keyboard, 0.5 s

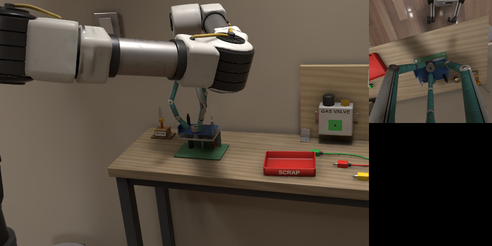R -20 498 1231, 0 100 0, -43 0 90, 31, tips 0 -21 200, 19 11 199, -19 11 200. Base. Camera 597, -4 37 93, 100 10 0

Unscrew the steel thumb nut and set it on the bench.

> d1 e1 x7 thumb 0 4 0 index -4 -2 0 middle 3 -3 0
